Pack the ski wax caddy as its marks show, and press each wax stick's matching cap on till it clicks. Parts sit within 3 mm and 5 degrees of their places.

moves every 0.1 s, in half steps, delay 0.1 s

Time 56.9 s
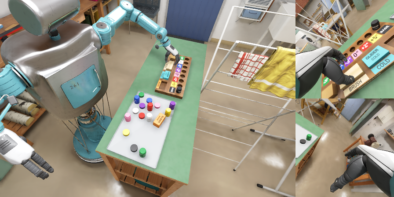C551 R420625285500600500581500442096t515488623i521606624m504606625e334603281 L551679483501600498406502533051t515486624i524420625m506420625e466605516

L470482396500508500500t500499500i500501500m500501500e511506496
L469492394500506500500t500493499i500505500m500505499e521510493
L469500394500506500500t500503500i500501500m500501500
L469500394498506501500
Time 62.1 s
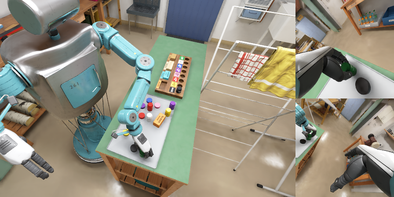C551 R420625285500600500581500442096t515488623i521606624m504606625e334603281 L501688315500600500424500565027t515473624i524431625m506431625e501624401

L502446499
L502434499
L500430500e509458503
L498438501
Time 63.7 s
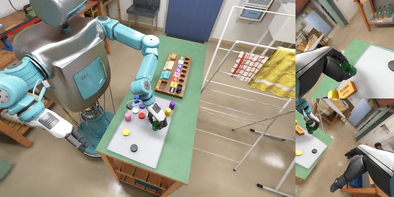C551 R441624304500600500589500454096t515488623i521606624m504606625e354603287 L518669345500600500416500554027t515473624i524431625m506431625e507614428

B499510514
B498519528
B496530543
B496533546
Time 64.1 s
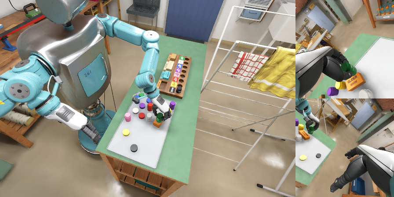C551 R451625312500600500592500461096t515488623i521606624m504606625e365603291 L524669359500600501412500548027t515473624i524431625m506431625e508614441

B497527537
B499513519
hold
hold
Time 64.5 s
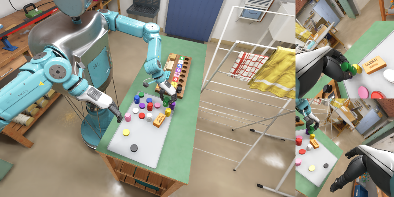C551 R464624328500600500595500469096t515488623i521606624m504606625e383603298 L533669381500600500408500539027t515473624i524431625m506431625e509614464

hold
hold
hold
hold
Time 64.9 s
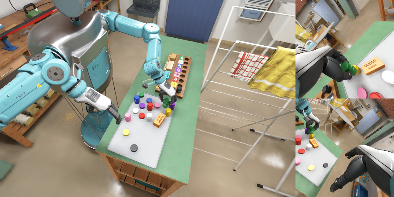C551 R464625327500600500595500469096t515488623i521606624m504606625e382603298 L533669380500600500408500540027t515473624i524431625m506431625e509614463

L506498514500498500500
L515496534500496500500
L525496558500494500500
L533498577
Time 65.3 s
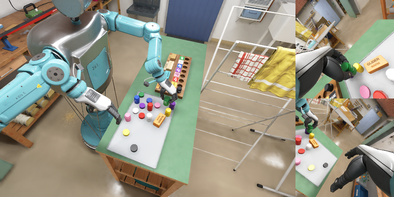C551 R464625327500600500595500469096t515488623i521606624m504606625e382603298 L535668385500600500407500538027t515473624i524431625m506431625e510614466

L540498591500496500500e514494588
L542498599500496500500e510492590
L544498601500494500500e502494594
L544500601500494500500e496496590
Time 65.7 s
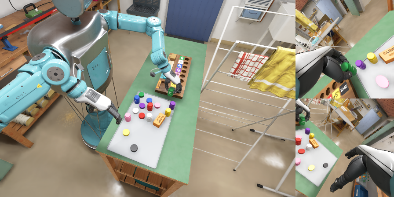C551 R464625327500600500595500469096t515488623i521606624m504606625e382603298 L543668404500600500406500535027t515473624i524431625m506431625e512613483

L544500601500494500500e492494586
L544502601500492500500e488496582
L544500601500492500500e483496578
L544498599500494500500e479496574
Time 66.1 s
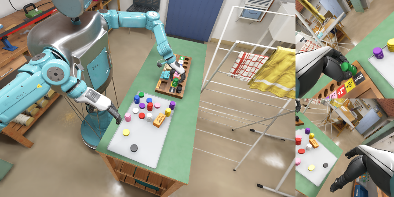C551 R464625327500600500595500469096t515488623i521606624m504606625e382603298 L553668425501600500405501530027t515473624i524431625m506431625e511612502

L544500601500494500500e475496570
L544500601
L544500601502496500500
L544500601502494500500
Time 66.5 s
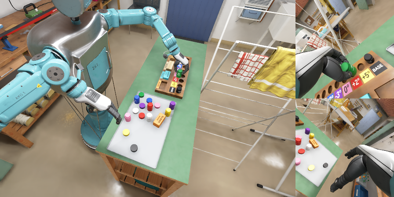C551 R464625327500600500595500469096t515488623i521606624m504606625e382603298 L562668447501600500404501527027t515473624i524431625m506431625e505611517

L544500601500494500500t503475491
L544500599500496500500e473494545
L544500601500496500500e477492536
L544498601500494500500e479496530
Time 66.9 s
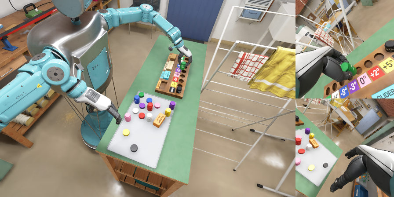C551 R464625327500600500595500469096t515488623i521606624m504606625e382603298 L572668471500600500403500523027t516473624i524431625m506431625e499611530

L544498601500494500500e478498526
L544500599500494498500e486500518
L544502599500494498500e488500514
L544504601
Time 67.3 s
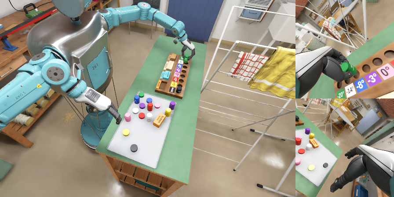C551 R464625327500600500595500469096t515488623i521606624m504606625e382603298 L580668489501600500402501519027t516473624i524431625m506431625e496611533

L544512599500496500500
L540526595500494500500
L534544579500492498500
L527558561
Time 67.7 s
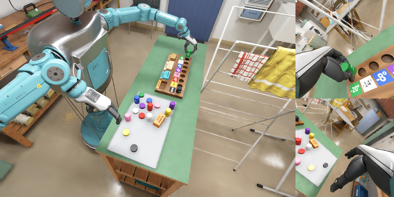C551 R464625327500600500595500469096t515488623i521606624m504606625e382603298 L589672510501600499401501515027t516473624i524431625m506431625e496613533

L517556536502496500500
L506544516502496500500
L502524504
hold
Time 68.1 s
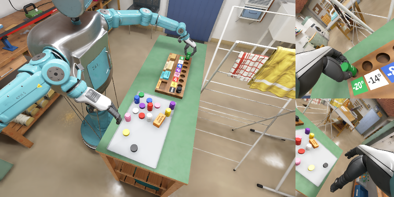C551 R464625327500600500595500469096t515488623i521606624m504606625e382603298 L592683517501600500401501512027t516473624i524431625m506431625e498619529

hold
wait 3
L498502500
L496506500498500500500
L498508502
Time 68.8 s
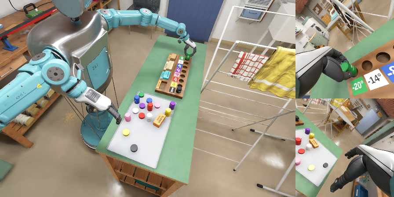C551 R464625327500600500595500469096t515488623i521606624m504606625e382603298 L592683517501600500401501512027t516473624i524431625m506431625e498619529

L500510502
L500510500
L500510498
L500510498
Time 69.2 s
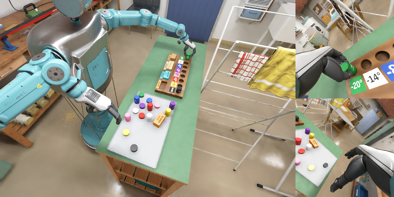C551 R464625327500600500595500469096t515488623i521606624m504606625e382603298 L592685517501600499401501512027t516473624i524431625m506431625e498620528

L500510500
L500510502t502475492
L500510500
L500510500
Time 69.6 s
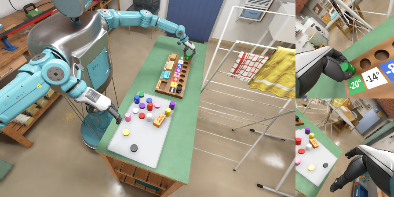C551 R464625327500600500595500469096t515488623i521606624m504606625e382603298 L592687517501600499401501512027t516473624i524431625m506431625e498621528

L500510500
hold
hold
hold
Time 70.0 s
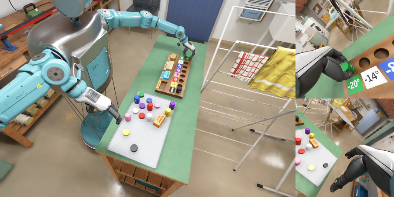C551 R464625327500600500595500469096t515488623i521606624m504606625e382603298 L592689517501600499401501512027t516474624i524431625m506431625e499622527

Lt501487497i499507499m500507498
Lt500499500i500501500m500501500
Lt500501500i500499500m500499500
Lt500501500i500498500m500498500
Lt500501500i500498500m500498500
Lt500502500i500497500m500497500
Lt500506500i500494500m500495500
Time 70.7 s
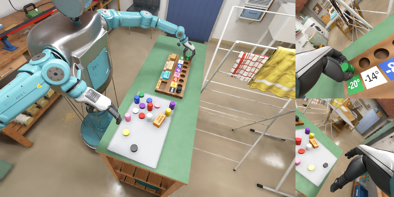C551 R464625327500600500595500469096t515488623i521606624m504606625e382603298 L592689517501600499401501512032t516476624i524429625m506429625e499622527

Lt500505500i500496500
Li500499500m500498500
L500496500t500502500i500499500m500499500
L498482498t500502500m500499500
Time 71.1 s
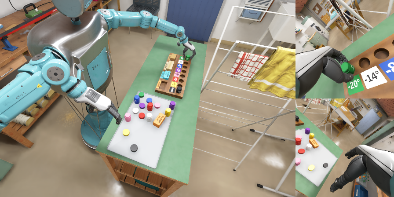C551 R464625327500600500595500469096t515488623i521606624m504606625e382603298 L592689517501600499401501512042t515481624i524425625m506424625e499622527

L496464494i500498500
L488444480500504500500m500499500e488464526
L479432460500508500500
L465442437500518500500
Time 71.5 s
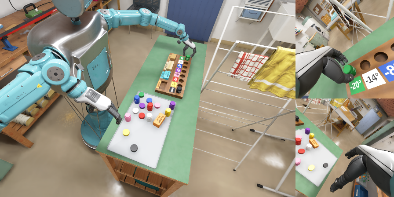C551 R464625327500600500595500469096t515488623i521606624m504606625e382603298 L591682515501600499401501513044t515483624i524423625m506423625e497618530

L454460417500528500500
L450478407500532500500
L448492403500532500500
L446500401500530502500
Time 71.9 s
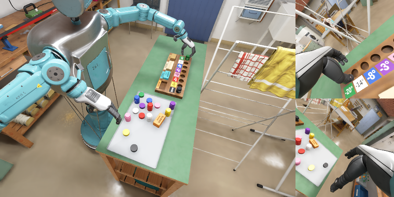C551 R464625327500600500595500469096t515488623i521606624m504606625e382603298 L582672499502600499405502530045t515483624i524423625m506423625e493613536

L444502401500530502500e504494496
L446500401498530502500
L446500401498530500500
L446502401500528500500
